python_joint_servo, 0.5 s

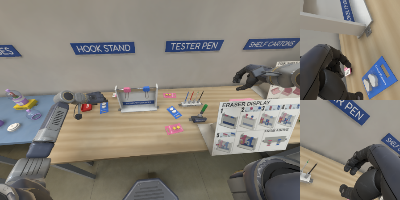R joints 97 89 -59 111 74 -69 28, 453 -441 321, 32 -8 -94, 91 -23 33, 27, tips 16 26 124, 23 67 126, 7 67 125, -10 40 66, -21 39 59. L joints 53 54 -57 71 74 -64 -88, 631 300 73, 55 14 -83, -27 96 -1, 36, tips 15 -11 125, 15 -82 126, 6 -43 75, -10 -40 66, -21 -39 60. Torso joints 553. Base. Camera 114 -7 597, 70 -6 -71, -8 -100 0
right.servo_j([1.690, 1.546, -1.036, 1.931, 1.288, -1.197, 0.494])
right.gripper.move(0.027)
right.move_thumb(0.016, 0.026, 0.124)
right.move_index(0.023, 0.067, 0.126)
right.move_middle(0.007, 0.067, 0.125)
right.move_ring(-0.010, 0.040, 0.066)
right.move_little(-0.021, 0.039, 0.059)
left.servo_j([0.921, 0.940, -0.991, 1.247, 1.294, -1.110, -1.535])
left.gripper.move(0.036)
left.move_thumb(0.015, -0.011, 0.125)
left.move_index(0.015, -0.082, 0.126)
left.move_middle(0.006, -0.043, 0.075)
left.move_ring(-0.010, -0.040, 0.066)
left.move_little(-0.021, -0.039, 0.060)
torso.move(0.553)
base.move(0.000, 0.000, 0.000)

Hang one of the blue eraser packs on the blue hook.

right.servo_j([1.690, 1.547, -1.036, 1.931, 1.289, -1.197, 0.493])
right.gripper.move(0.026)
right.move_thumb(0.016, 0.025, 0.124)
right.move_middle(0.007, 0.068, 0.125)
right.move_ring(-0.010, 0.040, 0.065)
right.move_little(-0.022, 0.039, 0.059)
left.servo_j([0.905, 0.925, -0.984, 1.185, 1.325, -1.102, -1.657])
left.gripper.move(0.037)
left.move_thumb(0.015, -0.011, 0.124)
left.move_middle(0.006, -0.043, 0.074)
left.move_ring(-0.011, -0.040, 0.066)
